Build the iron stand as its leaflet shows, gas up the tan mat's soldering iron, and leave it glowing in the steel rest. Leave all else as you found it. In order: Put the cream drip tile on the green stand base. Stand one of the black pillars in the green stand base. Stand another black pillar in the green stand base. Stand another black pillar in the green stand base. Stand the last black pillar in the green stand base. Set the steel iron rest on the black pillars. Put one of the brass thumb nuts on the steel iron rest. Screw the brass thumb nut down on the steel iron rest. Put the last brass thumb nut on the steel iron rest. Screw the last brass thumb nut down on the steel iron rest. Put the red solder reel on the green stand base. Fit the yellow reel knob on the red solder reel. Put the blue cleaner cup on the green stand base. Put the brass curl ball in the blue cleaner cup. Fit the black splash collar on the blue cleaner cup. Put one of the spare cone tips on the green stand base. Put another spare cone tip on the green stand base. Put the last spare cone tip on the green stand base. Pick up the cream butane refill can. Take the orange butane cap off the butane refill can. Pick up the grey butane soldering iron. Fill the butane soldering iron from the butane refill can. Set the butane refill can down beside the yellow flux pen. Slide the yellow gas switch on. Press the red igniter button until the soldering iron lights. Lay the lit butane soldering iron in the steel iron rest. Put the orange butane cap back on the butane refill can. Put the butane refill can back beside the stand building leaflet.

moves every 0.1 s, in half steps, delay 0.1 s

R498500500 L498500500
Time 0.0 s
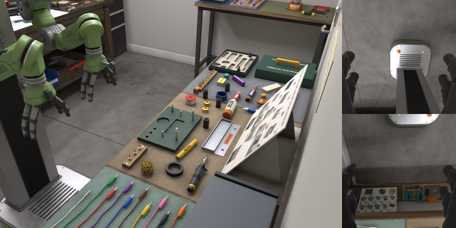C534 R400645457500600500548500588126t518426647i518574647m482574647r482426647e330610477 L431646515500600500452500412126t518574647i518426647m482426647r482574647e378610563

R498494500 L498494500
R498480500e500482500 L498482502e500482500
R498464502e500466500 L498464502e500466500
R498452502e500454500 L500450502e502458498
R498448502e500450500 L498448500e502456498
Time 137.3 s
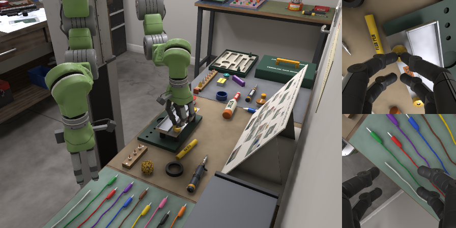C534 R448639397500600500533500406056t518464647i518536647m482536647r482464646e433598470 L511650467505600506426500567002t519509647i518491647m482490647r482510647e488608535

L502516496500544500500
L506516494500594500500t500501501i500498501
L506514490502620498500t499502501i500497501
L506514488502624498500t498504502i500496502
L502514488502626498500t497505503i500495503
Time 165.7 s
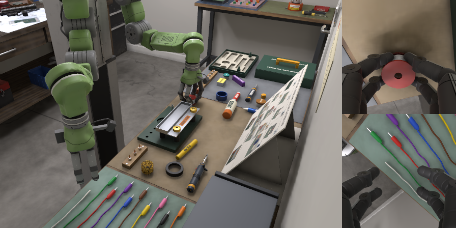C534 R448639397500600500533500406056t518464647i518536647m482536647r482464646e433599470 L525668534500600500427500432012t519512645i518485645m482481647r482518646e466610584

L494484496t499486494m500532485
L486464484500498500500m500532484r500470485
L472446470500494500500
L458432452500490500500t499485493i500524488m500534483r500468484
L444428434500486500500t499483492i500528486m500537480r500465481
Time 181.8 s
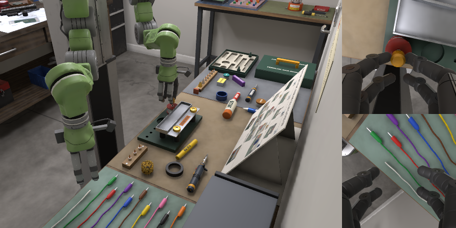C534 R448639397500600500533500406056t518464647i518536647m482536647r482464646e433599470 L500653511500600500470500404018t518515646i518481647m482487646r482515646e475610581

L500512504t500491497i500514495m500510496r500490496
L500514502t500489496i500516494m500511496r500488496
L500512502m500509497r500491497
L500508502t500492497i500512496m500502500r500498500
Lt500494498i500509497m500499501r500502501
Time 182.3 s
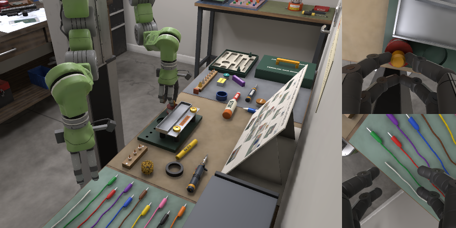C534 R448639397500600500533500406056t518464647i518536647m482536647r482464646e433599470 L501657511500600500470500405016t518514646i518483646m482494643r482507643e474611582

Lt500496498i500506498m500496501r500504501
Lt500497499i500505499m500495502r500505502
Lt500497499i500504499m500495501r500505501
Lt500498499i500502499m500499500r500501500
Lt500499500i500501500m500503499r500497499
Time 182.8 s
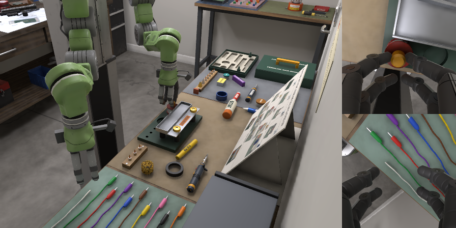C534 R448639397500600500533500406056t518464647i518536647m482536647r482464646e433599470 L501657511500600500470500405018t518515647i518482647m482489645r482513645e474611582

Lt500501500i500499500m500503499r500498499
Lt500502500i500499500m500501500
Lt500502500i500498500m500498500r500502500
Lt500503500i500497500m500497500r500503500
Lt500506500i500494500m500489501r500509501
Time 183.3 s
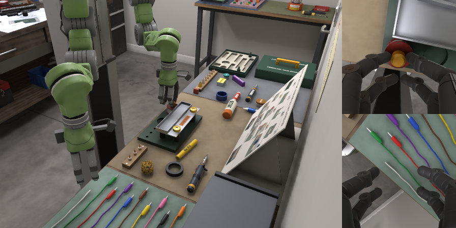C534 R448639397500600500533500406056t518464647i518536647m482536647r482464646e433599470 L501657511500600500470500405022t518518647i518480647m482491644r482511644e474611582

Li500497500m500488502r500510502
Lm500490502
Lm500494502r500505502
Lr500503501
hold
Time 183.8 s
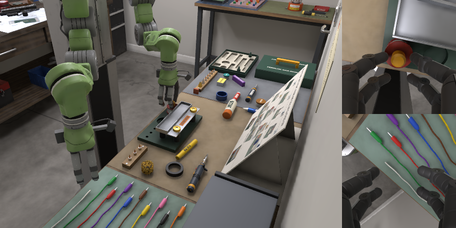C534 R448639397500600500533500406056t518464647i518536647m482536647r482464646e433599470 L501657511500600500470500405031t518523647i518476647m482478647r482522646e474611582

L498496502m500499500
L498490502
L500480502500502502500m500499500
L498472502502502504500
L498476504504500506500
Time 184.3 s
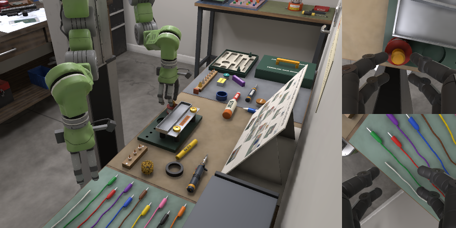C534 R448639397500600500533500406056t518464647i518536647m482536647r482464646e433599470 L501654511499600500469500405031t518523647i518476647m482477647r482523647e475610581

L498484504504500510500
L500492502502500510500
L500496502502500506500
hold
hold
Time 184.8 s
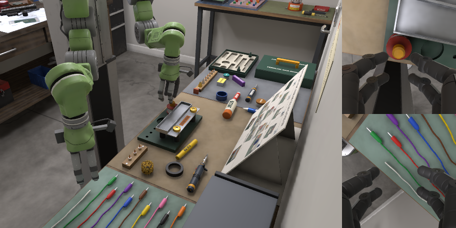C534 R448639397500600500533500406056t518464647i518536647m482536647r482464646e433599470 L500651512493600503470500405031t518523647i518476647m482477647r482523647e475608579

hold
Lt500495500i500506500m500505500r500495500
L498500502
Lt500495500i500506500m500505500r500495500
Lt500495500i500506500m500505500r500495500
Lt500495500i500506500m500505500r500495500
Lt500495500i500506500m500505500r500495500
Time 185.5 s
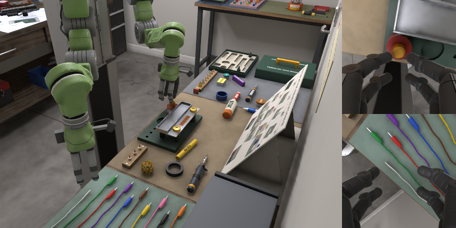C534 R448639397500600500533500406056t518464647i518536647m482536647r482464646e433599470 L500651512493600503470501405018t518517647i518483647m482482647r482518647e475608578

Lt500495500i500506500m500506500r500495500
Lt500495500i500506500m500505500r500495500
Lt500495500i500506500m500506500r500495500
Lt500495500i500506500m500506500r500495500
Lt500495500m500506500r500495500
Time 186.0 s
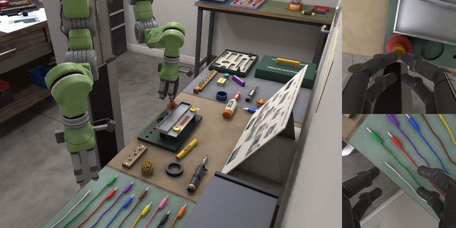C534 R448639397500600500533500406056t518464647i518536647m482536647r482464646e433599470 L500651512493600503470501405000t518508647i518492647m482491647r482510647e475608578

Lt500499499i500503498m500502499r500498499
Lt500488494i500518491m500516492r500484492
L500500504t500493497i500510495m500509496r500491496
L500502504t500495499i500507498m500506498r500495498
Lt500496499i500506498m500505498
L498502502498500500500t500496498m500505498
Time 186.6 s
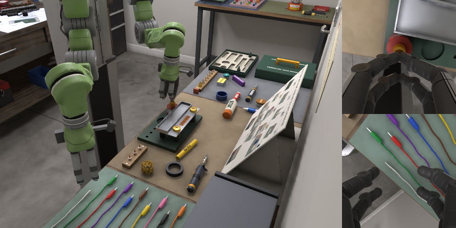C534 R448639397500600500533500406056t518464647i518536647m482536647r482464646e433599470 L500651512493600503470501405000t518506647i518494647m482494647r482506646e475608579

L498504502t500497498i500506497
L498512502
L500522502m500505498r500496498
L500526502i500505498
L498532504t500489495i500513495m500514493r500487494
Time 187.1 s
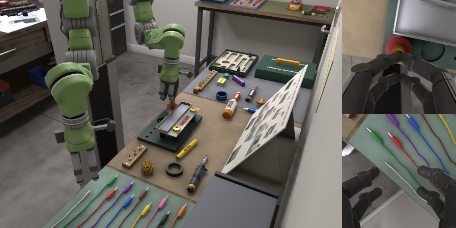C534 R448639397500600500533500406056t518464647i518536647m482536647r482464646e433599470 L501653511493600502470500405000t518508647i518496645m482494647r482507646e475609579

L498534506t500475485i500531480m500533477r500467478
Lt500470480i500539472m500539469r500460470
L500524506t500474484i500534478m500534475r500465476
L500508508t500478488i500529483m500529481r500471481
L500494508t500482491i500524488m500524486r500476486
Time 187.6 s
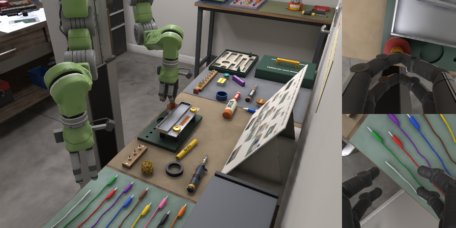C534 R447639397501600500533500406056t518464647i518536647m482536647r482464646e433599470 L500654511495600500470499405000t518506645i518497643m482496645r482505645e475610580

L500482508t500485494i500519492m500519490r500481490
L498478506t500484493i500520490m500520489r500480489
Lt500483492i500522489m500522488r500478489
L498496502t500482491i500523487m500523487r500477488
Lt500481490i500525486m500524486r500476486
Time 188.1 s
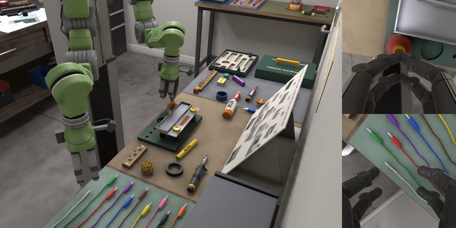C534 R448639397500600500533500406056t518464647i518536647m482536647r482464646e433599470 L500651512493600502470500405000t518506647i518496646m482495646r482505646e475608579

Lt500480489i500526485m500525485r500475485
L508498508500498500500t500485491i500521488m500521488r500479488
L526492518t500502497i500500496m500501496r500499496
L554490534500496498500t500523500i500476501m500477501r500522501
L584492550498492496500t500529500i500467502m500469501r500531501
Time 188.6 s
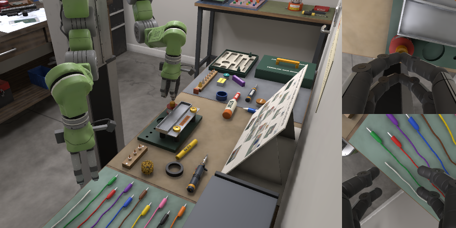C534 R448639397500600500533500406056t518464647i518536647m482536647r482464646e433599470 L504650514493600502471500404000t518509646i518496644m482494645r482507645e475606579

L606500564498490496500t500524501
Re500502500 L618508570500490494500r500515500e500484486
L622516572500490494500
L624518572500490494500
L622520570500490494500
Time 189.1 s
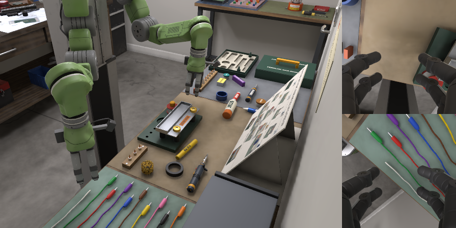C534 R448639397500600500533500406056t518464647i518536647m482536647r482464646e433599470 L533651530495600500479499402056t518536647i518464647m482464647r482536646e477604575

L620518568500490492500t500499500i500501500m500501500r500499500
L600516558500490492500
L570512544
L540504526502498496500
L516500510
